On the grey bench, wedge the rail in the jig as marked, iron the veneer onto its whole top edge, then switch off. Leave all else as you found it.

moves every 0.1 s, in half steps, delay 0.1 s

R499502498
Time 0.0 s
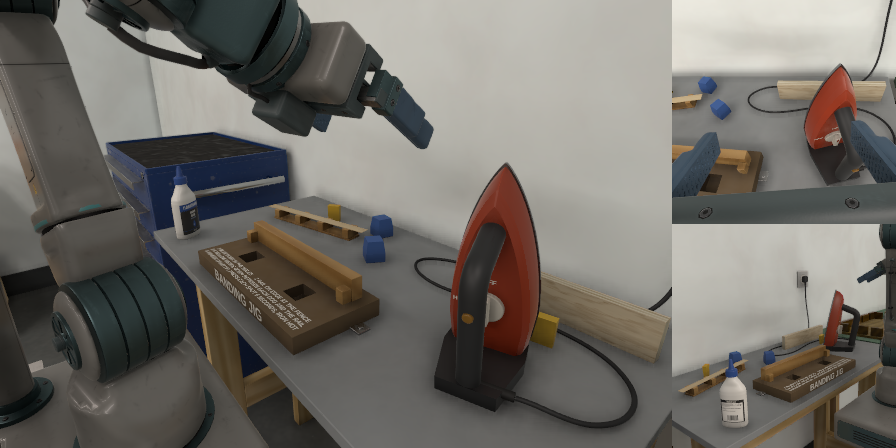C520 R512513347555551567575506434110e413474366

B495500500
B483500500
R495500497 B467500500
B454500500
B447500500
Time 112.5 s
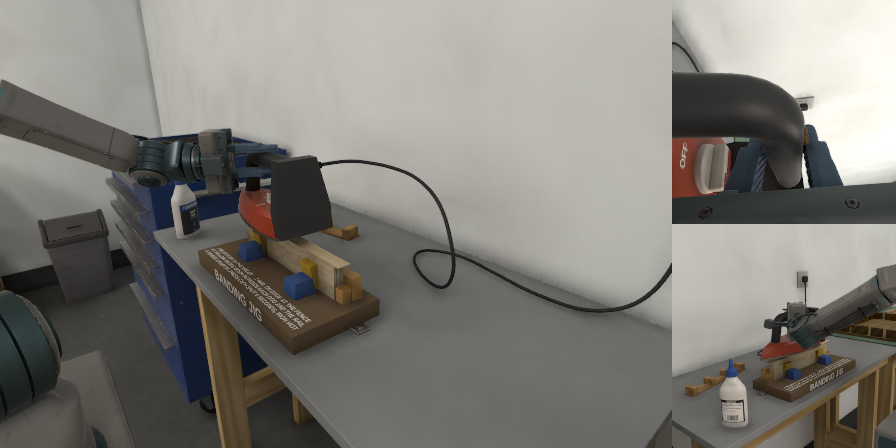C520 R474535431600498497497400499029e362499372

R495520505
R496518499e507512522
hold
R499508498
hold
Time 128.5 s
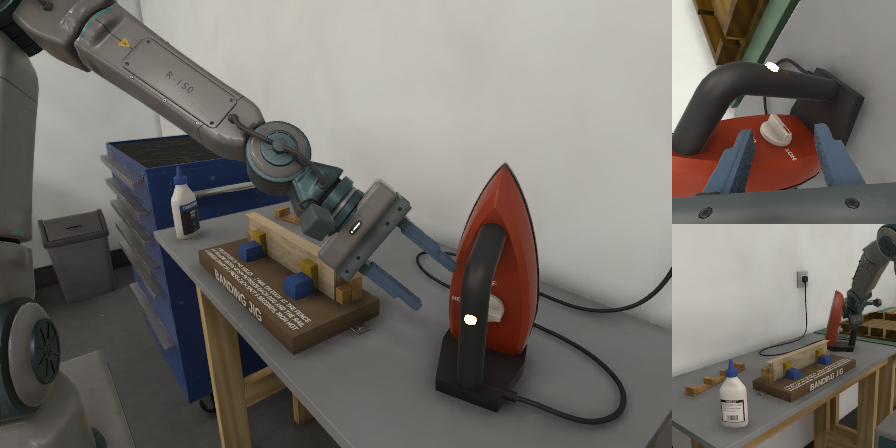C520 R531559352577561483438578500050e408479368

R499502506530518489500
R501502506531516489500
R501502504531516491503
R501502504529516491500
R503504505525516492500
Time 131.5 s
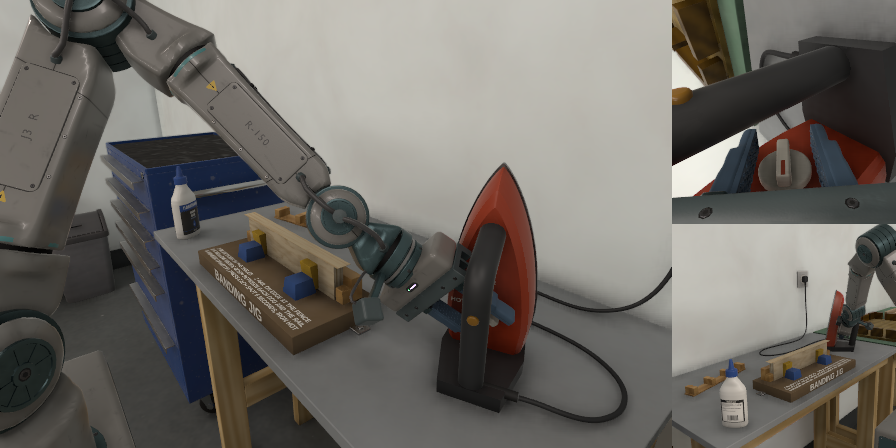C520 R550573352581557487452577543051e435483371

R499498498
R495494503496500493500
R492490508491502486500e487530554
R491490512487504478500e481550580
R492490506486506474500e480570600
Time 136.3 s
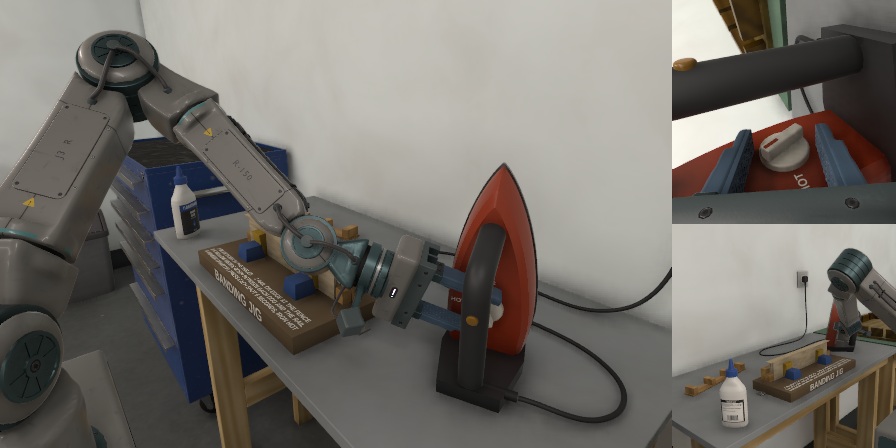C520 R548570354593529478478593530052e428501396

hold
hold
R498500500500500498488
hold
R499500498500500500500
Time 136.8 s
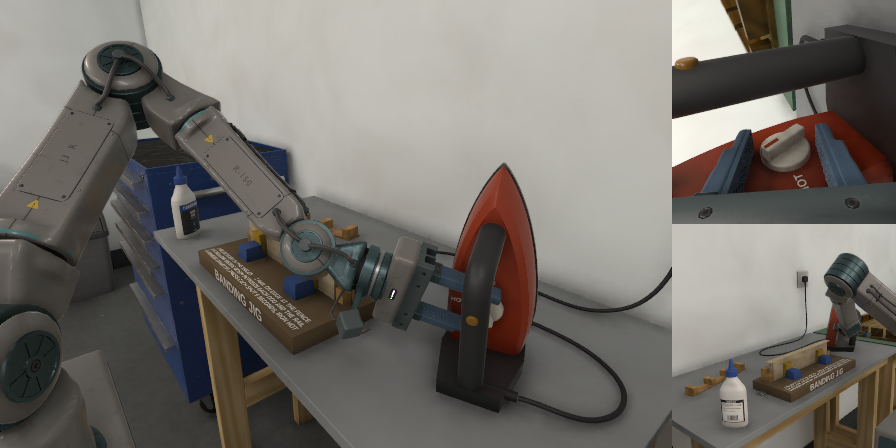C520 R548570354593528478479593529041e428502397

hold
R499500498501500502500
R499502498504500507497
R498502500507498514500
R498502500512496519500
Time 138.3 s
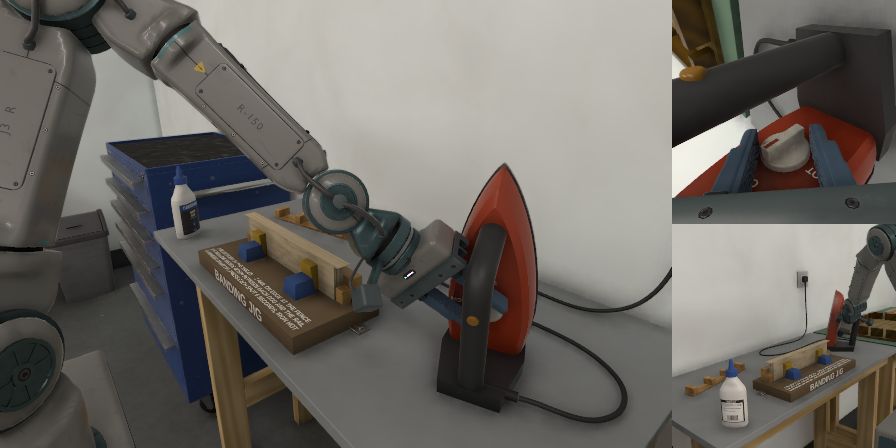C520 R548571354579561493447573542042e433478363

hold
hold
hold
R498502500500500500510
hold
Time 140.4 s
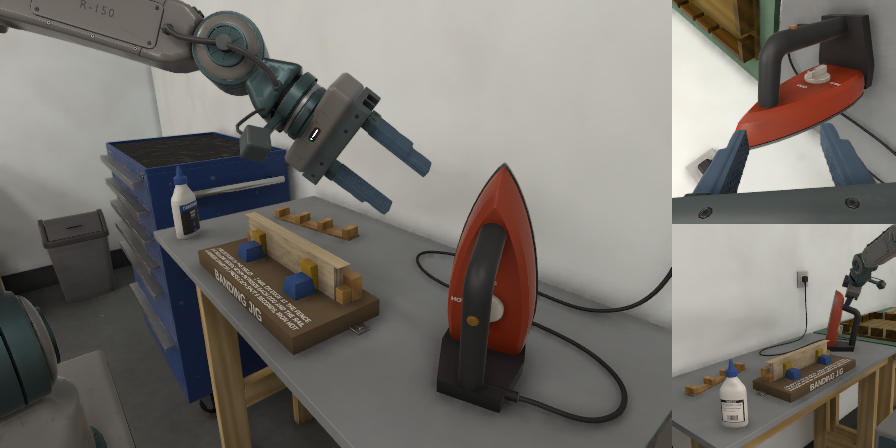C520 R521526357578562492447573543060e385478356

R482450500e493504504
R488474499e503500505
Re509498506
hold
hold
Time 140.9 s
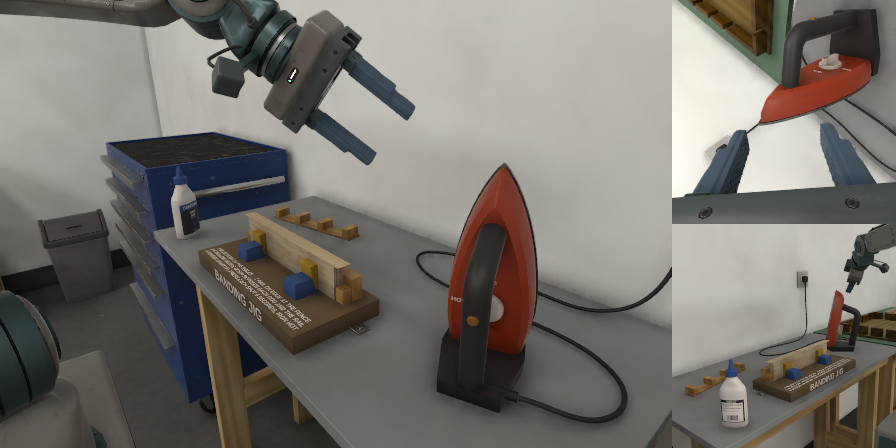C520 R518517357578561491447573543060e382479356

hold
hold
R499502498
R501504496
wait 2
R497500497
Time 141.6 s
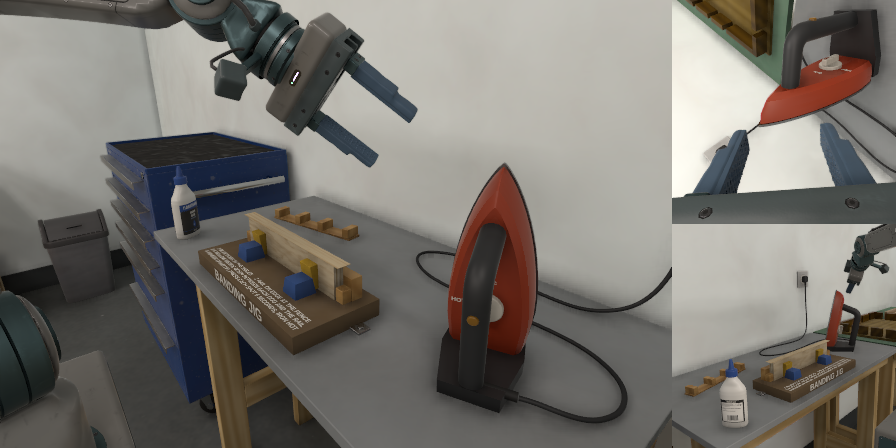C520 R518517357578561491447573543060e383479356

hold
hold
hold
hold
hold
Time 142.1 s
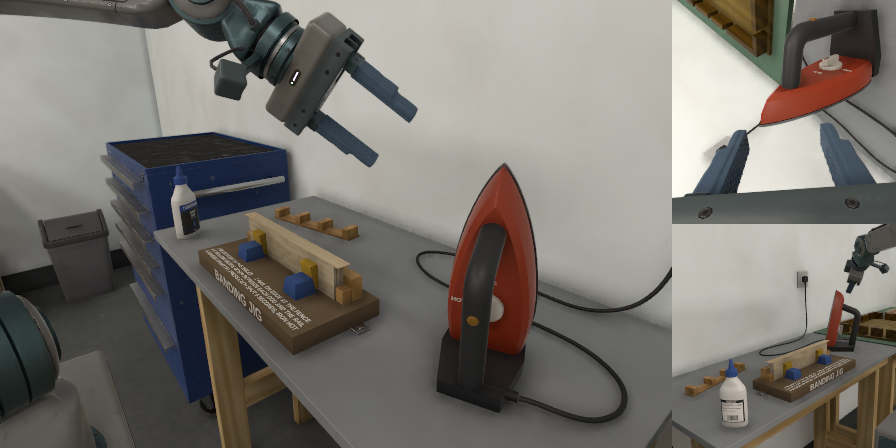C520 R518517357578561491447573543060e383479356

hold
hold
hold
hold
hold
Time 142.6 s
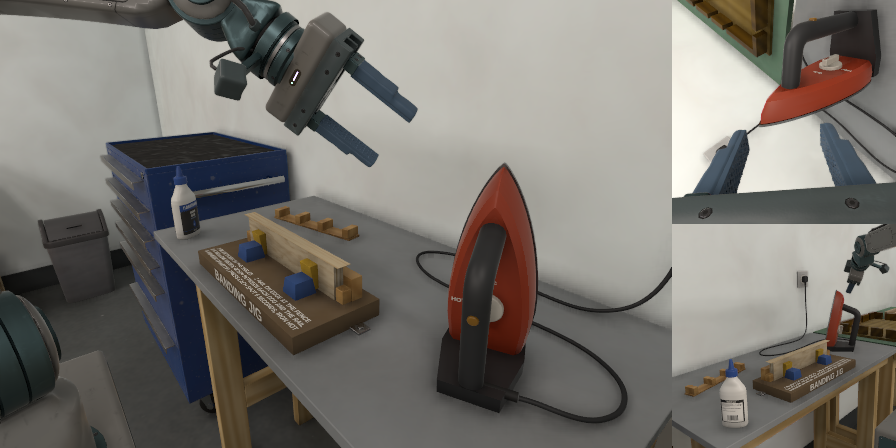C520 R518517357578561491447573543060e383479356

done
